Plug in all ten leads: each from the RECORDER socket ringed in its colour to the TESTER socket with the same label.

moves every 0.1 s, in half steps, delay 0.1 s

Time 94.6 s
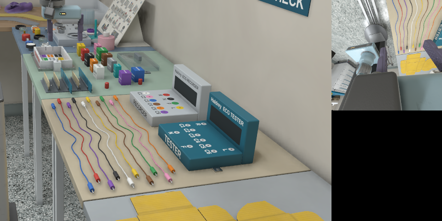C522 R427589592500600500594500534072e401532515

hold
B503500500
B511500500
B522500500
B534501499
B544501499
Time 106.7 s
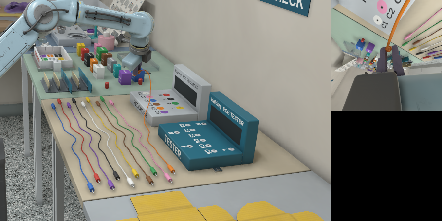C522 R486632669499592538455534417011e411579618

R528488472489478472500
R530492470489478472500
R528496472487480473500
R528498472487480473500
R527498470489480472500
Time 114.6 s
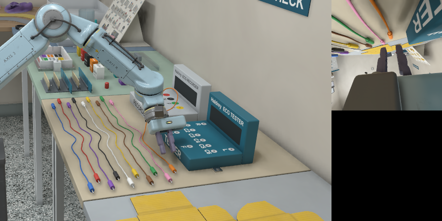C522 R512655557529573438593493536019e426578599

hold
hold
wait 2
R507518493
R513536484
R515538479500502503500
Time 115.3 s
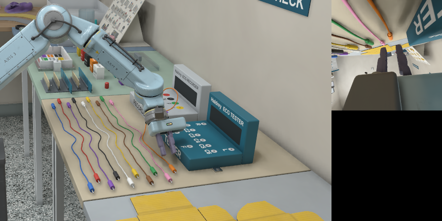C522 R513658556529573438593493535019e429580599

R511528480
R507518487500500500500
R503508494
hold
hold
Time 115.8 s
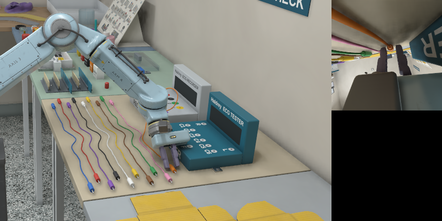C522 R515664552528573438594494535019e432583597

R500500500500500500481
hold
hold
hold
hold
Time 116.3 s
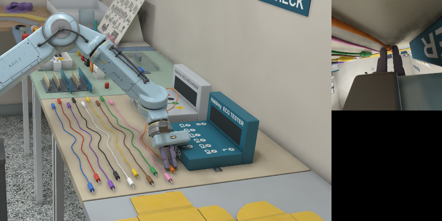C522 R515664552528573438594494535011e432583597

hold
R500478500506504497500
R501454501513508496500
R504430504521512496500
R509418506530516496500
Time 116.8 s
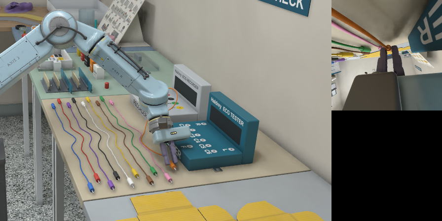C522 R515657552527576441595489531011e429578592

R509424508534518494500
R511436508532518493500
R514444511532518493500
R514442511532518493500
R514444514532518493500
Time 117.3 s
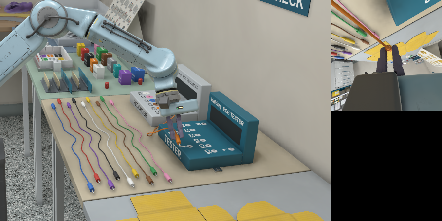C522 R518639555525589462597477510011e427570580

R517446517532518493500
R521450518532516493500
R524452521532518493500
R526456525534518494500
R528462528534518494500
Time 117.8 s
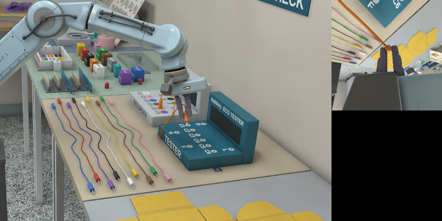C522 R523624560527595486595471485011e429570572

R533472532532518493500
R537480537532518493500
R538492538532518493500
R538502535532518493500
R535510535532516493500
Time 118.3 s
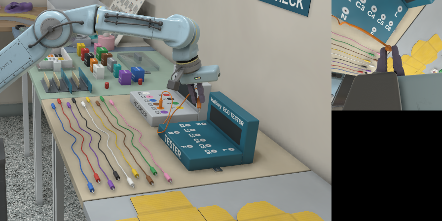C522 R533619569532594510588474461011e435576568

R534518534532518493500
R530528530532518493500
R526540523532518493500
R518546513532518493500
R510550507532518493500
